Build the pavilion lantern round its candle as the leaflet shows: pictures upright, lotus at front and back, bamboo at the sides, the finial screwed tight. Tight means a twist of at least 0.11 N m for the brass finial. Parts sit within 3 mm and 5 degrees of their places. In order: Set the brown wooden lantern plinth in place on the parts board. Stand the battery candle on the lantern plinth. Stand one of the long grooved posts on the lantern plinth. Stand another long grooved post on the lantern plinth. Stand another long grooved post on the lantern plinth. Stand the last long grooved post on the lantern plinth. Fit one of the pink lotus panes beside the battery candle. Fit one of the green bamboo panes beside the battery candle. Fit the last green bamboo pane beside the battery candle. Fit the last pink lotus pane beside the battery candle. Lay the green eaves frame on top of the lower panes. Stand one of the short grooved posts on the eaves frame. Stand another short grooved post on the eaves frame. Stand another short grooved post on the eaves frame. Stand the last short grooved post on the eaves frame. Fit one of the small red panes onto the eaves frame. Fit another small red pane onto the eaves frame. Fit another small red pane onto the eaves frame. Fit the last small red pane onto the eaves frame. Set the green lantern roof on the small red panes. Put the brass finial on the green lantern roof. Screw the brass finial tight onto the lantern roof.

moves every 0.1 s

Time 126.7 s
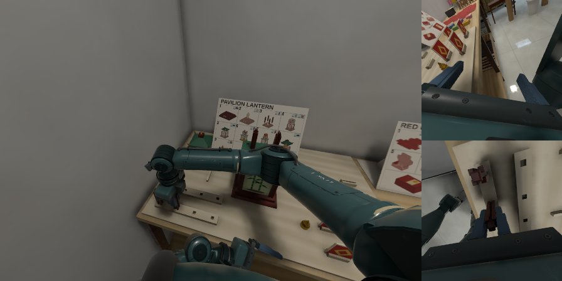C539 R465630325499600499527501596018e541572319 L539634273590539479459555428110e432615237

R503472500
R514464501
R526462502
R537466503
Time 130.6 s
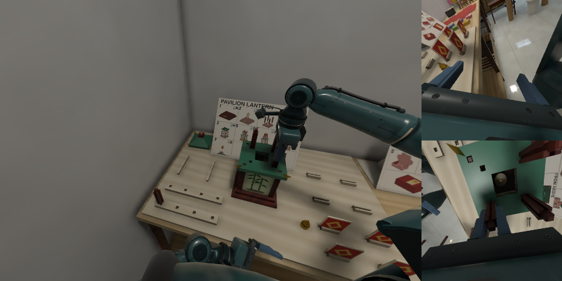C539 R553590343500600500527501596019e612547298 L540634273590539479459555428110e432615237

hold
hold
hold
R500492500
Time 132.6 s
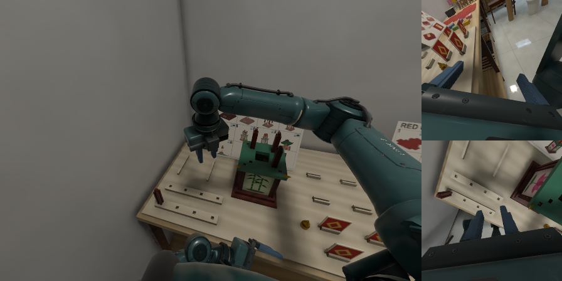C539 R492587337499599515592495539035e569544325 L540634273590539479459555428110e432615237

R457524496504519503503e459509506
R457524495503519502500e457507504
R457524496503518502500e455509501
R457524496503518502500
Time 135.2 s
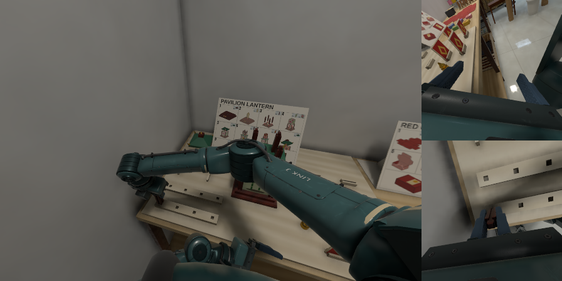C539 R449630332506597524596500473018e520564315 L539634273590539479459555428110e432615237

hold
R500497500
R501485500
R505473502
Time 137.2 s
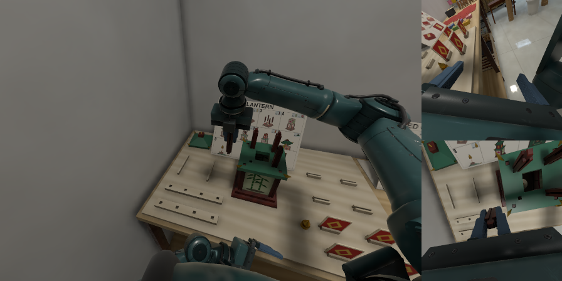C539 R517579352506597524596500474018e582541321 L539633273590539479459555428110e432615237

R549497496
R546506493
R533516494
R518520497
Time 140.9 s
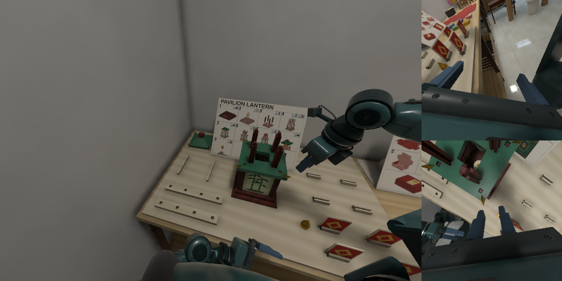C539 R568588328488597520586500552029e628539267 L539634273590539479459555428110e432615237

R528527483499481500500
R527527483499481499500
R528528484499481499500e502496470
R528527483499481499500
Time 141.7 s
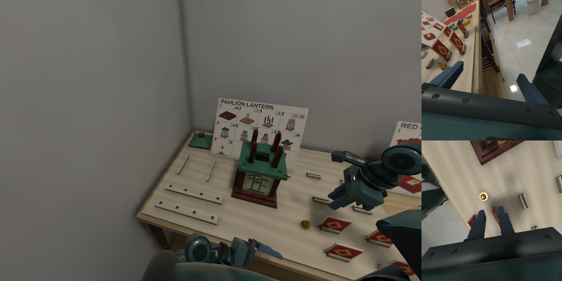C539 R591611314480598510546501589026e630533243 L539634273590539479459555428110e432615237

R525526485499482499500
R520525488500484500500
R512519492500488500500
R505509496
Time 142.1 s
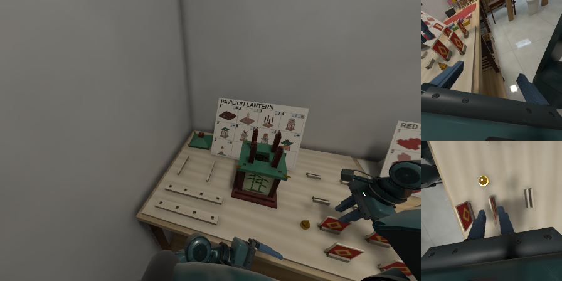C539 R598620309479598505528501596026e629532242 L539634273590539479459555428110e432615237

R501502499
hold
hold
R500513500e501504505
R500525500500500499495e501507513
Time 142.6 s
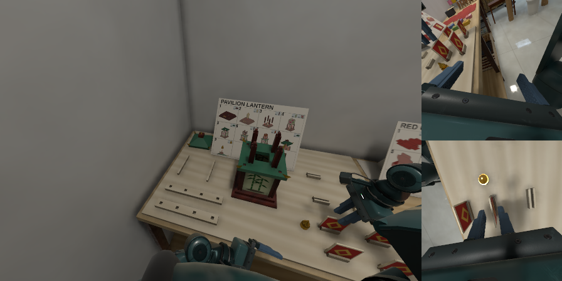C539 R599624309479598505528501596026e630533243 L540634273590539479459556428110e432615237

R500527501e501507515
R500522500500500500492
R500512500
R500506500
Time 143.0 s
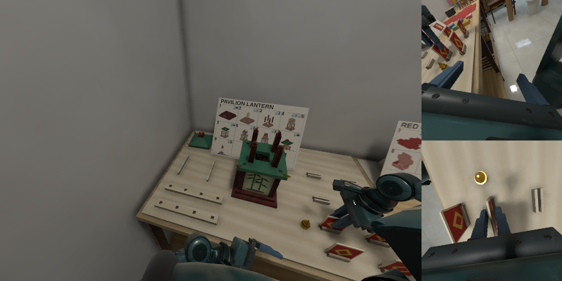C539 R598631309479598505528501596017e630534248 L539633273590539479459555428110e432615237

hold
hold
R500500500500500500483
hold
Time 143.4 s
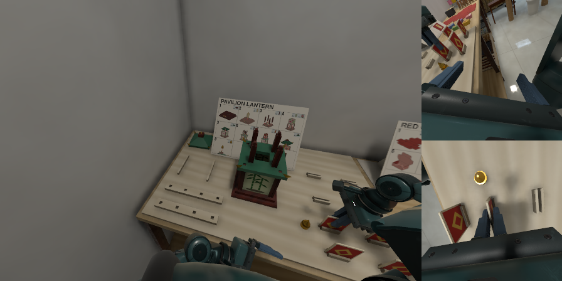C539 R598632309479598505528501596005e630535248 L539633273590539479459555428110e432615237

hold
hold
R500497500
R500483500500503500500
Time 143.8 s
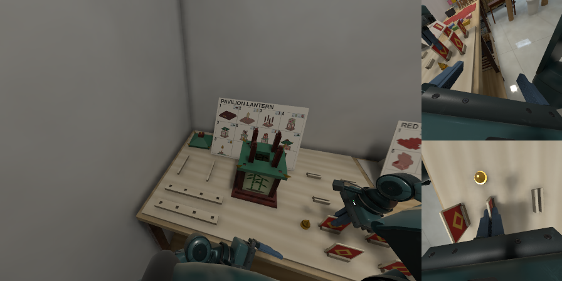C539 R598631309479598505528501596004e630534248 L539633273590539479459555428110e432615237

R498468502500506500500
R493460508500511500500
R488458514500516500500
R483459519500519500500e500503501
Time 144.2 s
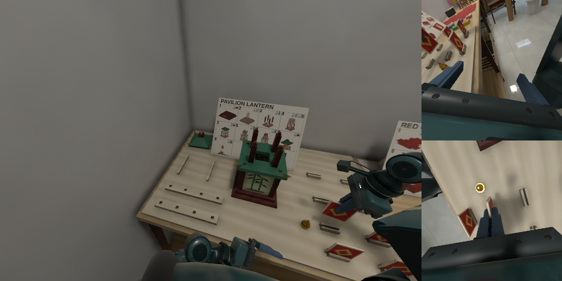C539 R595614313481598509545500589004e629532242 L539633273590539479459555428110e432615237

R479460521500520500500e501506509
R477462523500519500500e502507516
R478463524500519501500
R478463524500519501500
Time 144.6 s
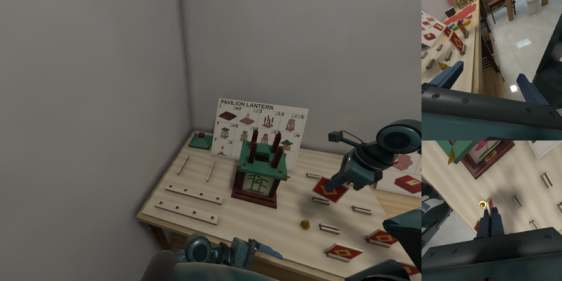C539 R586598323484598514568501573004e630535248 L540634273590539479459556428110e432615237

R478463523500520500500
R477463523500520500500
R478464524500519500500
R478463524500519500500
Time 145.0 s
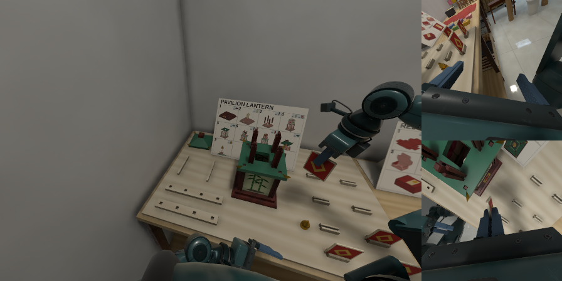C539 R576582333489598517586500551004e629538262 L540634273590539479459555428110e432615237

R478463524500519500500
R477464523500520500500
R475465524500520500500
R472470524500519500500
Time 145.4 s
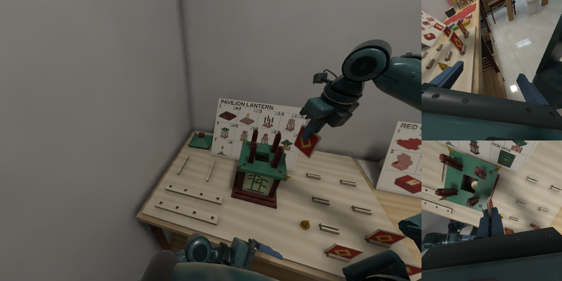C539 R566567343495598519597500524004e623539282 L540634273590539479459555428110e432615237

R468475525500519500500
R464483524501519500500
R460490524501519500500e465493542
R458499523500519500500e466492536
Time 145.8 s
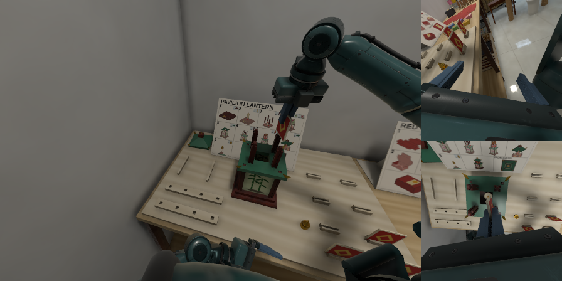C539 R550560353501598520600499496004e609538302 L540634273590539479459555428110e432615237

R458504521500519500500e466490531
R465509517501517500500e473492522
R474510512501514501500
R487507506
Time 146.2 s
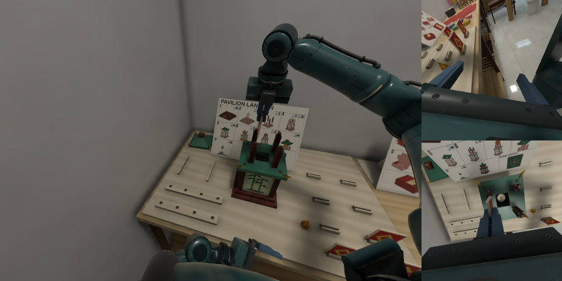C539 R537564359506598520596500473004e596534313 L540634273590539479459555428110e432615237

R496504502500502500500
R500501500
hold
hold
R500502500500500501500
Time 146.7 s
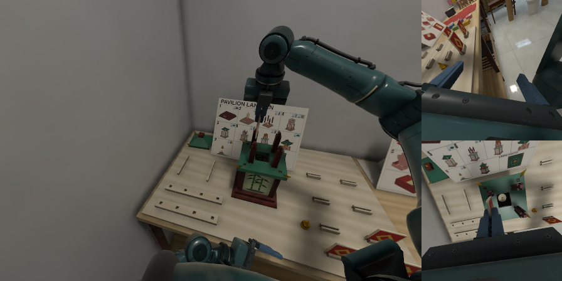C539 R536564360506598520596500473004e595535314 L539634273590539479459555428110e432615237

R500504500
R500507500499500500500
R500510500
R500512500
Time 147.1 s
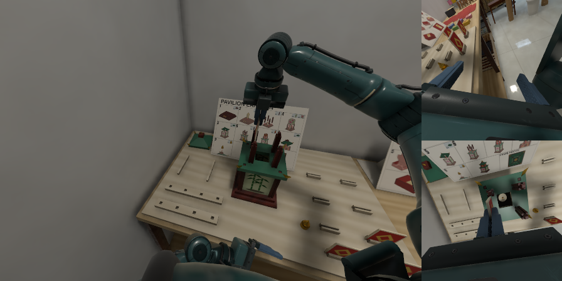C539 R536568360506598519596500473004e596536313 L540634273590539479459555428110e432615237

R501511500
R501507500
R500502500
hold
hold
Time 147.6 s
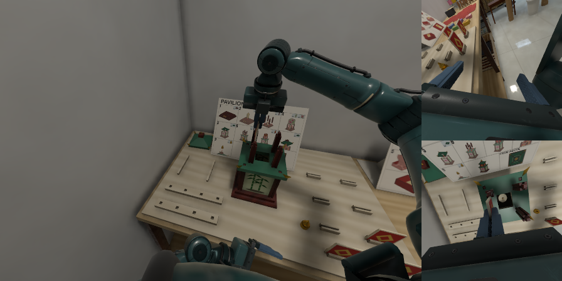C539 R537570360506598519596500473004e596537313 L539634273590539479459555428110e432615237

R500508500
R500517500
R500524500
R500526500
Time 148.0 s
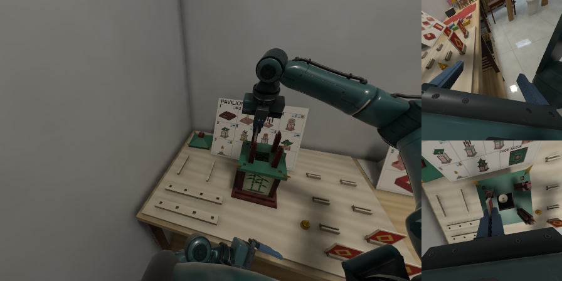C539 R536576360506598519596500473004e597540313 L539634273590539479459555428110e432615237

R500528500
R500526500
R500521500
R500515500500500500514
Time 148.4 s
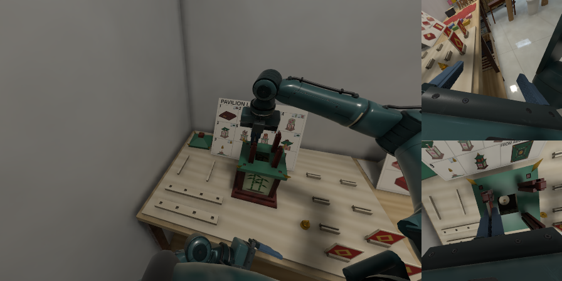C539 R536587359505598519596500473004e598544312 L539634273590539479459555428110e432615237

R500509500
R500503500
hold
hold
hold
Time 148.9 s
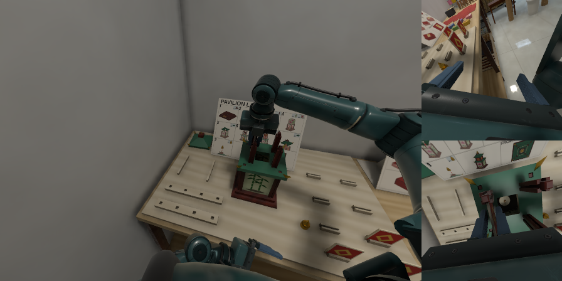C539 R536589359505598518596500473018e598545312 L539634273590539479459555428110e432615237

R500484500
R502469500501501500500e500486501
R511460497501507500500e504482497
R524462492501514499500
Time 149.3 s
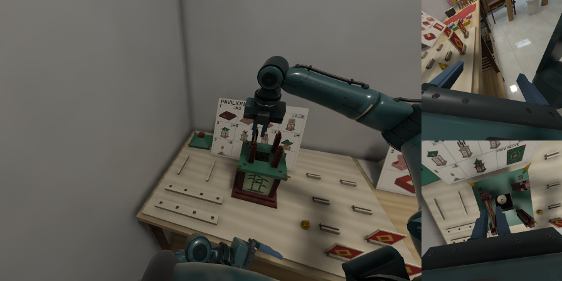C539 R540577359507598519594500466018e599540311 L540634273590539479459556428110e432616237

R537477487501518498500
R546495482501519497503
R548508478501518498500
R547515475500518498500
